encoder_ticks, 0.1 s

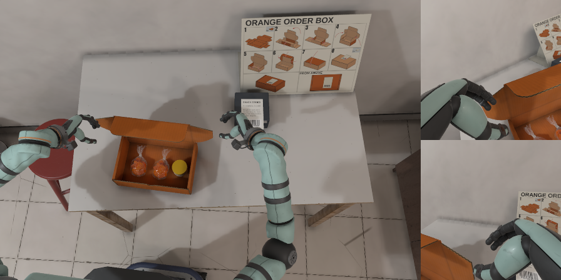R joints 48 44 -4 89 95 -85 62, 616 -223 246, 0 71 -71, 100 0 0, 36, tips 13 15 104, 18 63 105, 3 64 105. L joints 59 58 -30 111 88 -90 98, 554 155 253, 1 -48 -88, -99 -11 5, 36, tips 12 -15 105, 18 -64 106, 3 -64 105. Torso joints 227. Base. Camera 186 -262 1326, 34 6 -94, 12 -99 -3
2598,2543,2002,3055,3131,1080,2751,36,13,15,104,18,63,105,3,64,105,2724,2704,1708,3308,3051,1025,3159,36,12,-15,105,18,-64,106,3,-64,105,227,0,0,2048

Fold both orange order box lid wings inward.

2598,2543,2002,3055,3132,1080,2751,36,13,15,104,18,63,105,3,65,105,2643,2651,1823,3117,3128,1180,2857,36,13,-15,105,18,-64,106,3,-63,105,227,0,0,2048
